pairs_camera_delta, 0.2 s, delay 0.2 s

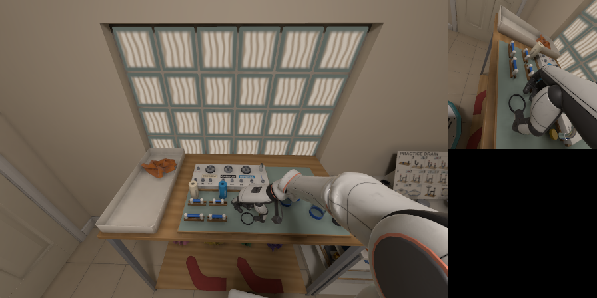R 108 298 706, 1 81 58, -85 -30 43, 31, tips 22 30 160, 22 104 161, 9 61 105, -14 57 94, -30 55 85. Base. Camera 697, 0 -81 -58

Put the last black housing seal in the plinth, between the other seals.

position x=+0 y=+8 z=+4 rotation rx=+0.1 ry=+0.1 rz=+0.0 grip=+1 thumb thumb_x=+0 thumb_y=+0 thumb_z=+0 index index_x=+0 index_y=+0 index_z=+0 middle middle_x=+0 middle_y=+0 middle_z=-1 ring ring_x=+0 ring_y=+0 ring_z=+0 little little_x=+0 little_y=+0 little_z=+0 | base forward=+0 left=+0 turn_left=+0.0
